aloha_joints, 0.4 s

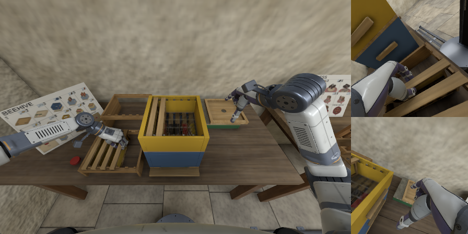R joints 38 46 -12 132 50 -97 51, 498 -227 358, 16 25 -95, 99 -6 15, 71, tips 15 -12 123, 15 103 124, 6 43 74, -10 40 66, -22 39 60. L joints 68 67 -91 92 120 -57 -82, 468 313 97, 0 0 -100, 0 100 0, 21, tips 15 -28 125, 24 -64 126, 6 -64 126, -9 -40 66, -21 -39 60. Torso joints 731. Base. Head 0 46. Camera 131 0 684, 70 0 -72, 0 -100 0
[1.179, 1.174, -1.594, 1.598, 2.094, -0.994, -1.439, 0.22, 0.015, -0.028, 0.125, 0.024, -0.064, 0.126, 0.006, -0.064, 0.126, -0.009, -0.040, 0.066, -0.021, -0.039, 0.060, 0.660, 0.801, -0.214, 2.310, 0.877, -1.701, 0.883, 0.74, 0.015, -0.012, 0.123, 0.015, 0.103, 0.124, 0.006, 0.043, 0.074, -0.010, 0.040, 0.066, -0.022, 0.039, 0.060, 0.731, 0.000, 0.000, 0.000, 0.001, 0.801]

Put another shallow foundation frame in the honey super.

[1.195, 1.187, -1.585, 1.618, 2.089, -1.012, -1.418, 0.05, 0.017, -0.047, 0.119, 0.023, -0.056, 0.123, 0.006, -0.055, 0.122, -0.009, -0.040, 0.063, -0.020, -0.039, 0.056, 0.659, 0.802, -0.212, 2.312, 0.878, -1.701, 0.883, 0.74, 0.015, -0.012, 0.123, 0.015, 0.106, 0.124, 0.006, 0.044, 0.074, -0.010, 0.040, 0.066, -0.021, 0.039, 0.060, 0.731, 0.000, 0.000, 0.000, 0.001, 0.801]
